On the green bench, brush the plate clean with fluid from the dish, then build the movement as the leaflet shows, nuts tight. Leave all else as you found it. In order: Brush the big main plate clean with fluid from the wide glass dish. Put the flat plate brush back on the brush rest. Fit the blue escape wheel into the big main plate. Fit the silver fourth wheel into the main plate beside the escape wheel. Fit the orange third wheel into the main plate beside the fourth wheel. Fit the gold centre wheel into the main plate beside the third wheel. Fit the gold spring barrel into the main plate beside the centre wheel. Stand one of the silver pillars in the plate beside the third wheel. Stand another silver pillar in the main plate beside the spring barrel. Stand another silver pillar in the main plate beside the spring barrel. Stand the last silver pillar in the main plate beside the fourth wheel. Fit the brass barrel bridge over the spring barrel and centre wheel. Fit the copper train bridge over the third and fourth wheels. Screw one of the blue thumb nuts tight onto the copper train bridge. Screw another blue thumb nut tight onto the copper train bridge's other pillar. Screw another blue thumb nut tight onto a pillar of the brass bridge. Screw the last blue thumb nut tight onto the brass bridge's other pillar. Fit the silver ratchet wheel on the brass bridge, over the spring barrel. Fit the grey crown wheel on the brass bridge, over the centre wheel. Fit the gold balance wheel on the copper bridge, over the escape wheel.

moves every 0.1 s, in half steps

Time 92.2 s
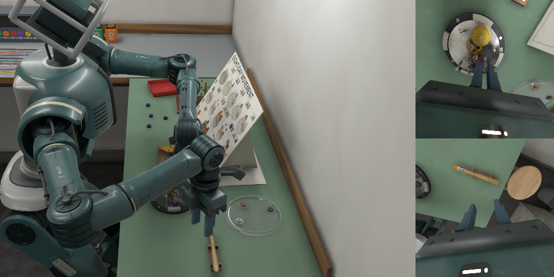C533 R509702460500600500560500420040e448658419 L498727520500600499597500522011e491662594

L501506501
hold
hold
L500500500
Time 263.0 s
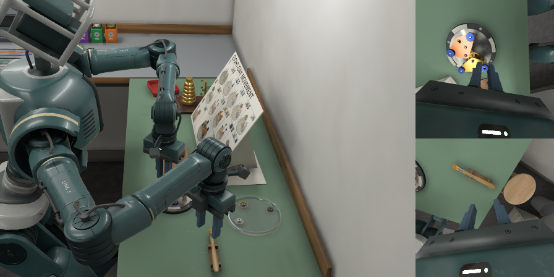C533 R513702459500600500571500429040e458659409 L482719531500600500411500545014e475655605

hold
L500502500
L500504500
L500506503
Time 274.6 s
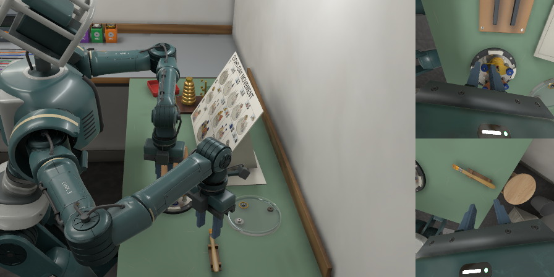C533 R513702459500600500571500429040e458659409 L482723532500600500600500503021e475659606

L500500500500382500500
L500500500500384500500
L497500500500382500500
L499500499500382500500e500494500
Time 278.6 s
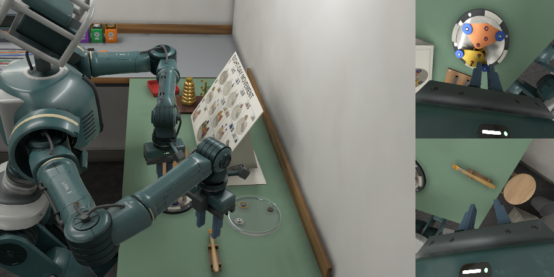C533 R513702459500600500571500429040e458659409 L483723531500600500405500468014e475660605

L500502500500492500510
L500500500500450500507e500494497
L503500500500404500500
L503498500500386500500
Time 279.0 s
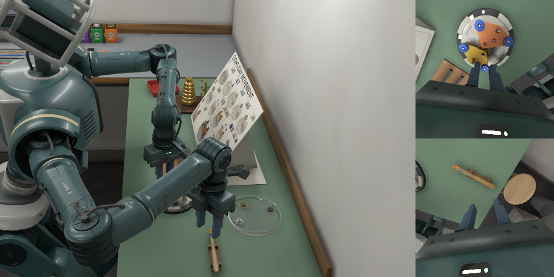C533 R513702459500600500571500429040e458659409 L483723531500600500424501435021e475659605

L501500501500382500500e500496500
L500500503500382500500
L499500501500382500500
L500500500500382500500e500500500
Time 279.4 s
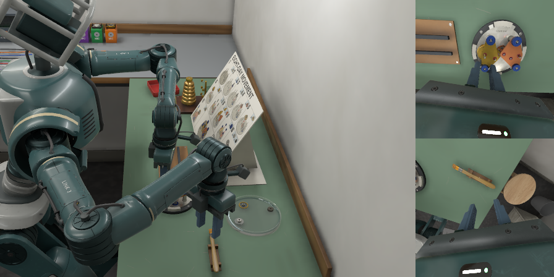C533 R513702459500600500571500429040e458659409 L483723532500600500503500400021e475659606

L500500500500382500500
L499500501500380500500e500494497
L499500501500382500500
L499500501500384500500
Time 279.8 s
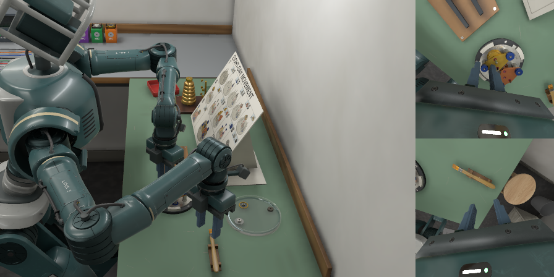C533 R513702459500600500571500429040e458658409 L483723532501600500581499441021e475658606

L499500501501384501500e500498497
L497500500500380500500
L499500499500380500500
L500500500500382500500e500496497
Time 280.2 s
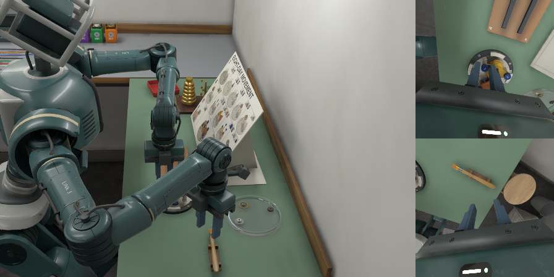C533 R513702459500600500571500429040e458659409 L482723532501600500597499526021e475659606

L500500500500382500500
L499500499500382500500
L499500499499382501500e500496497
L499500499499380501500
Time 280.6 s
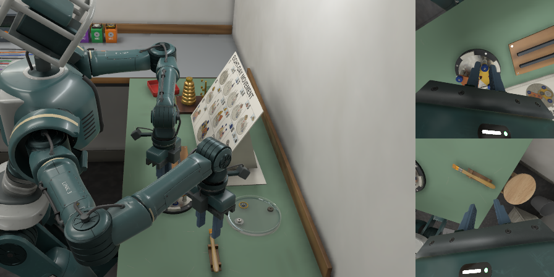C533 R513702459500600500571500429040e458659409 L482723532500600500540500591021e475658606

L500500500500382500500
L500500500501382501500
L499500499501388501500e500496500
L499500499500432500500
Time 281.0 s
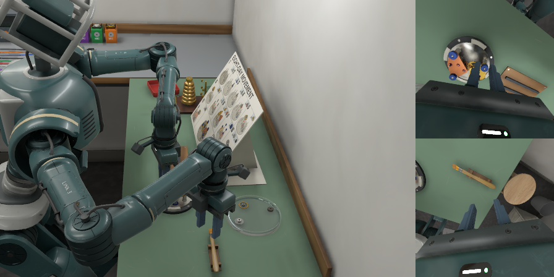C533 R513702459500600500571500429040e458659409 L482723531500600500455500589021e475657605

L500500500500478500479
hold
hold
hold
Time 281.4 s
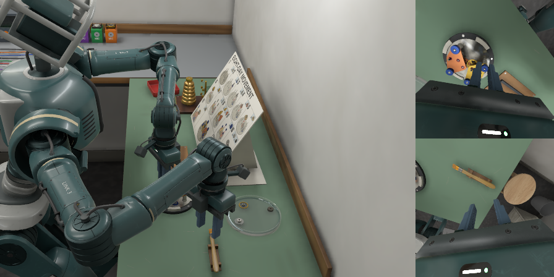C533 R513702459500600500571500429040e458659409 L482723531500600500446500584015e475657605

L500500500500508500500
L500500500500550500500
L500500500499594499500
L501500501499614499500e500502500
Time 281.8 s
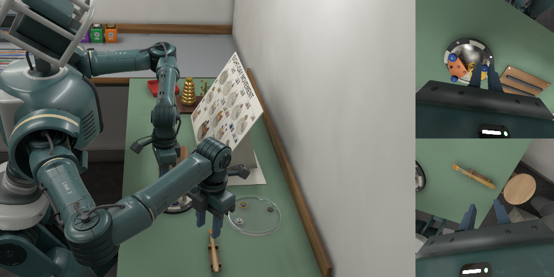C533 R513702459500600500571500429040e459659409 L482723532500600500481500598015e475658606

L501500501500616500500
L501500501500618500500e500500500
L501500501500618500500
L503500500499618499500
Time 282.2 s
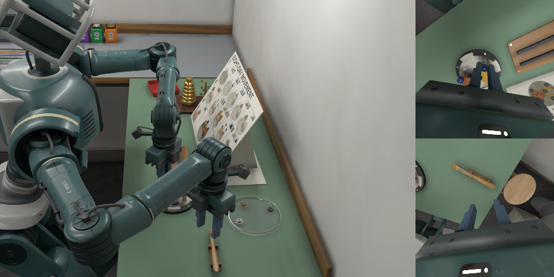C533 R513702459500600500571500429040e458659409 L482723532500600501556499583015e475658606

L501500499499618499500e500502500
L501500499500618500500
L501500499500618500500e500500500
L501500499500618500500
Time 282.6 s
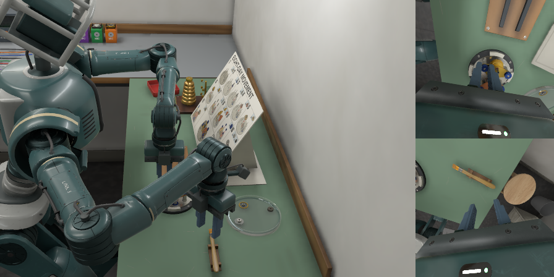C533 R513702459500600500571500429040e458659409 L483723532500600500600500497015e475659606

L501500499500618500500e500498500
L501500499499618501500
L501502499499618501500
L501502499500618500500e500498500
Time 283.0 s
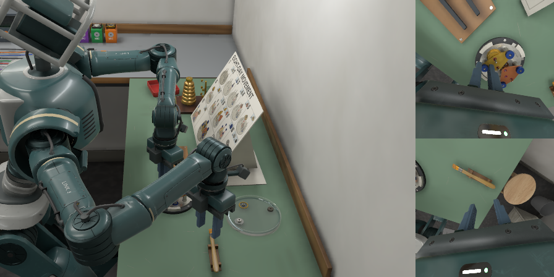C533 R513702459500600500571500429040e458659409 L483723532500600500560500420015e475659606

L501502499500618500500
L500502497499618499500
L500502497499620499500
L499502499500618500500e500496500
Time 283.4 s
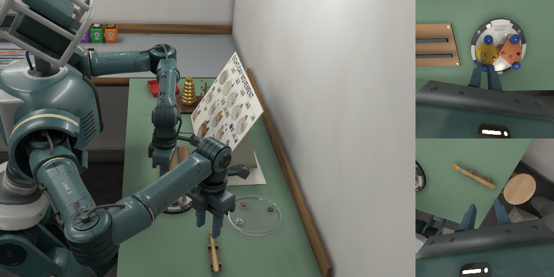C533 R513702459500600500571500429040e458659409 L483723531501600500475500403014e475660606

L499502499500618500500
L499502499500618500500
L500500500500480500500e500498500
hold
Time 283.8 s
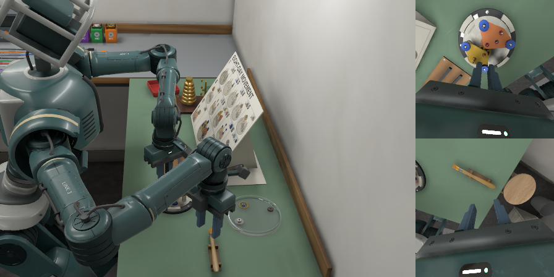C533 R513702459500600500571500429040e458659409 L483723531500600500429500429014e475659605

hold
hold
hold
R505500509500502500482 L501500501500498500510
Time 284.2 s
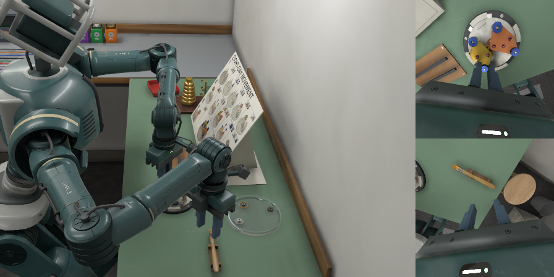C533 R513702459500600500571500429040e458659409 L483723531500600500442501418014e475659605

R512502522500504500500 L501498501500498500509
R521512538500506500500 L501488501
R530522554500508500500 L500478500
R537530567500512500500 L499476501
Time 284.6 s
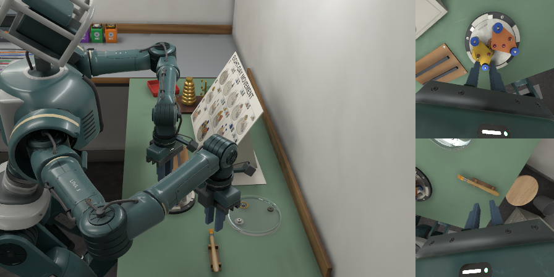C533 R518704467500600500568500426022e466659414 L483721532501600500443501418023e475657606

R542534575500514500500 L498476507500498500500
R544540580500512500500 L498470521500490500500
R544542580501512499500 L496464539500480500517
R541544577501514499500 L493460566500468500500
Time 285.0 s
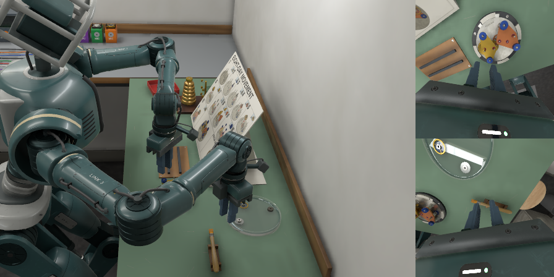C533 R527713484499600500560500420022e480662426 L482714536501600500450501413028e474654611

R541544574501514499500 L491460587501460501500
R536544565501510499500 L491462596501456501500e457476589
R528542553500508500500 L489466600500452500500e445478594
R518532535499506499500 L490470602500450500500e438484590
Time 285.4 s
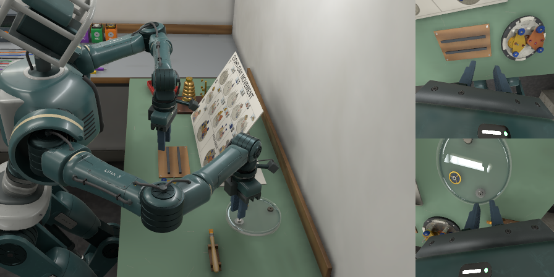C533 R535721497499600500553500415022e489666439 L481706554501600500477501403040e464649630

R511522517 L490474602501452501500e435490582
R505512506501502499500 L490476602501452501500e429494577
R501506501 L490480604500452500500e419498575
L490484604500450500500
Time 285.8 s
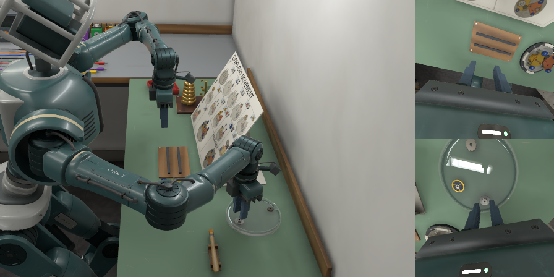C533 R537726500500600500551500414022e490667442 L478700580501600500519500402040e448648649

L492486603501452501500
L493492596501456501500
L492498586501460501500
L495506559500472500500
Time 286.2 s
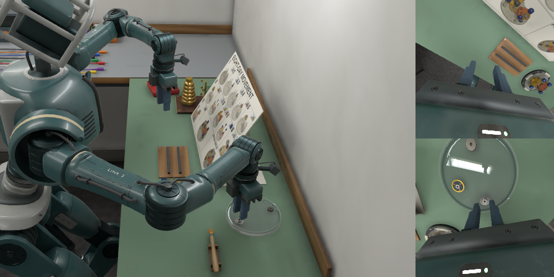C533 R537726500500600500551500414022e490667442 L476698601500600500551500414040e430651660

L497510535500484500500
L499508514
L500504503503498500500
hold
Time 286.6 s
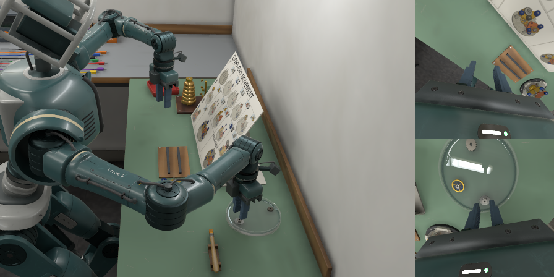C533 R537726500500600500551500414022e490667442 L476700606500600500558500418040e426653662

L500500500500500500500
hold
hold
R500512500
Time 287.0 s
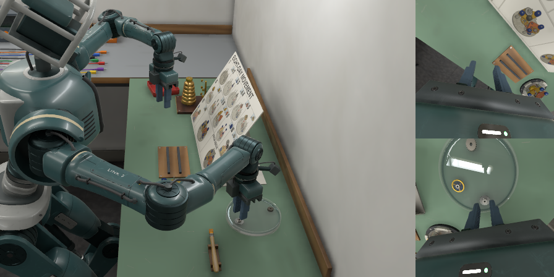C533 R537726500500600500551500414022e490667442 L476700606500600500558500418040e426653662

R500524500
R500528500
R499524501
R499514501e500496500
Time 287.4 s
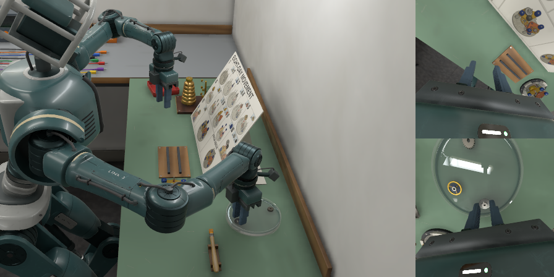C533 R537731500500600500551500414022e490670442 L476700606500600500558500418040e426653662

R500506500e501494501
hold
hold
R500500500500500500478
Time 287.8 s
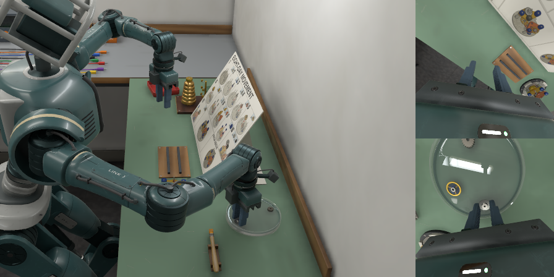C533 R537732500500600500551500414022e490669442 L476700606500600500558500418040e426652662

hold
hold
hold
hold
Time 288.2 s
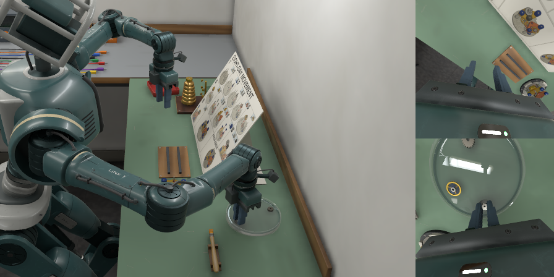C533 R537732500500600500551500414011e490669442 L476700606500600500558500418040e426652662

hold
R500488500
R500476500
R500470500
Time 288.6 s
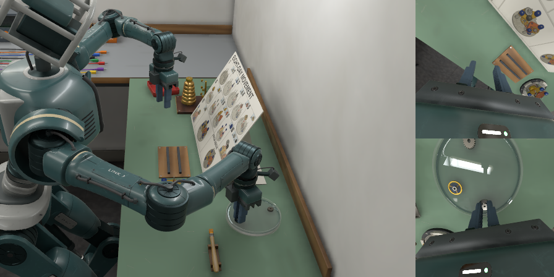C533 R537729500500600500551500414011e490668442 L476700606500600500558500418040e426652662

R499470501
R493472504
R483472511
R462470527
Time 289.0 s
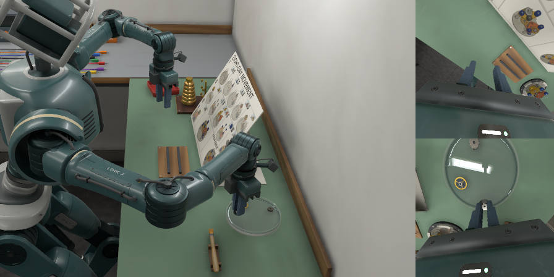C533 R535723501500600500551500414011e490665441 L476700606500600500558500418040e426652662

R442468540499500501500
R426470549
R419476553
R417482558
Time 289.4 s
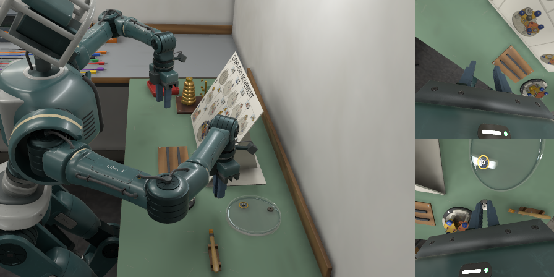C533 R519717512500600500551500414011e491663443 L476700606500600500558500418040e426652662

R417484558
R416488556
R416492556500500500500
R423500552
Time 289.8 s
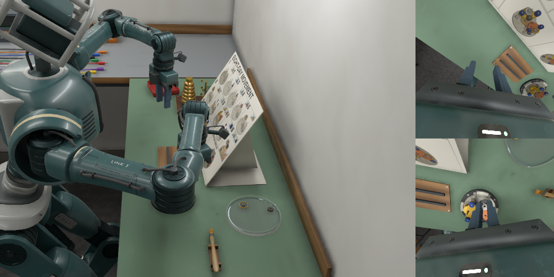C533 R501714525500600499551499414011e494662451 L476700606500600500558500418040e426652662

R435508544
R456516529
R477516516
R491510508
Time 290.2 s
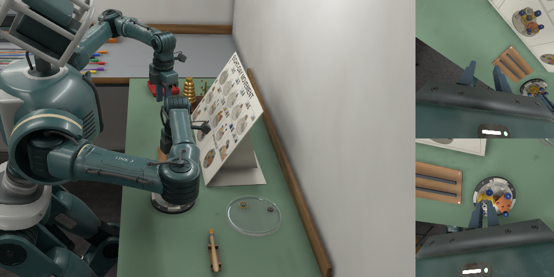C533 R490716532500600499551499414011e496663457 L476700606500600500558500418040e426652662

R499504501
R501502499e500492500
hold
R500500500
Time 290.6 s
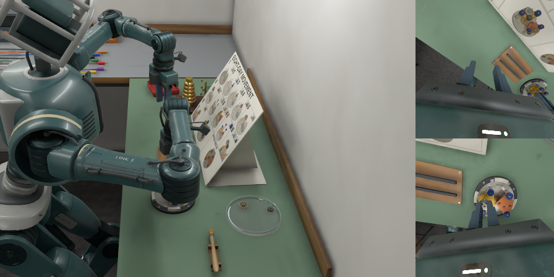C533 R490717532500600499551499414011e496663458 L476700606500600500558500418040e426653662

hold
hold
hold
R497502500
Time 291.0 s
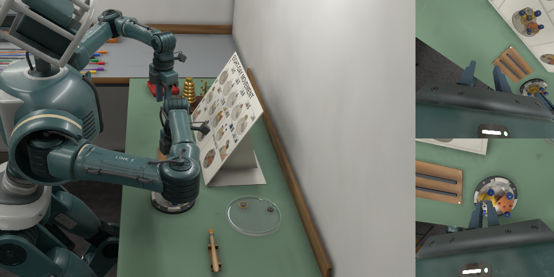C533 R490717532500600499551500414011e496663458 L476700606500600500558500418040e426653662

R494506500
R494508500
R496510498
R499510499
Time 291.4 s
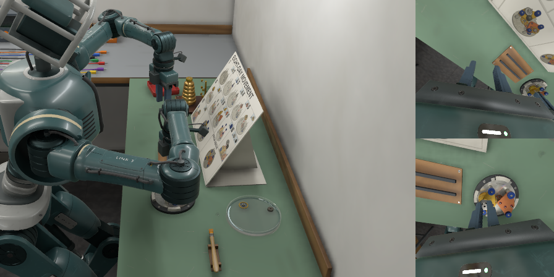C533 R489719532500600499551499414011e496663458 L476700606500600500558500418040e426653662

R500510500
R501510501
R501510501
R500510500500502500500
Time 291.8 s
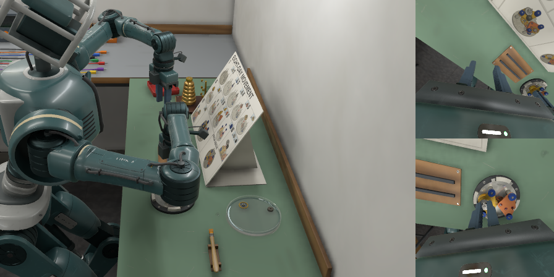C533 R489721532500600499551500414011e496665458 L476700606500600500558500418040e426653662

R500510500
R500510500
R500508500
hold
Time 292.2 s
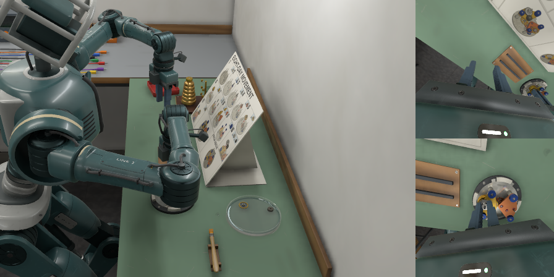C533 R489723532500600499550499414011e496666458 L476700606500600500558500418040e426653662

hold
R500500500
hold
hold
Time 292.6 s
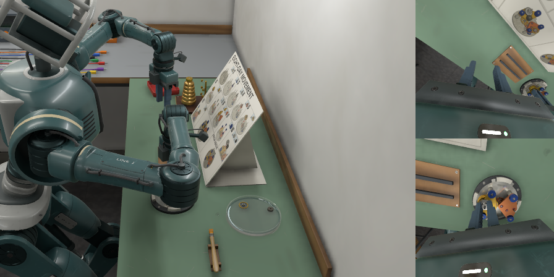C533 R489723532500600499550500414011e496666458 L476700606500600500558500418040e426653662

hold
R500500500500500500510
R500500500500500500507
hold
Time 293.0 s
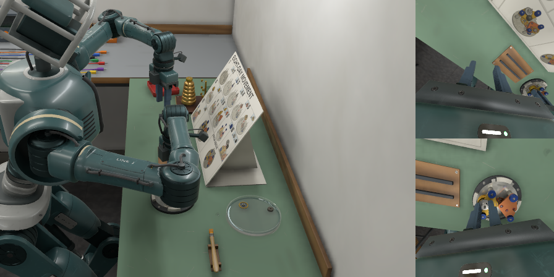C533 R489723532500600499550499414017e496666458 L476700606500600500558500418040e426653662

hold
R500496500
R500488500
R500480500
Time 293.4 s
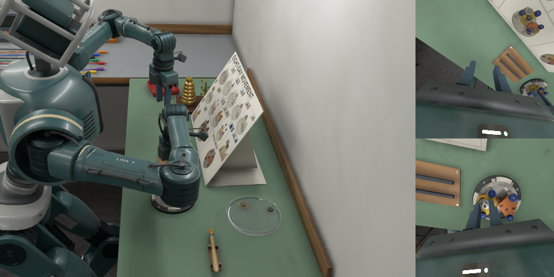C533 R489722532500600499550500414018e496665458 L476700606500600500558500418040e426653662

R501476499
R509474498
R520464495
R534452490500500500509
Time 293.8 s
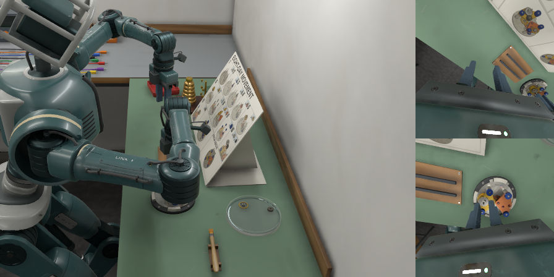C533 R491715531500600500550500414018e496662457 L476700606500600500558500418040e426653662

R557444485500502500500
R574444480
R583450478499502501500
R589456475500504500500
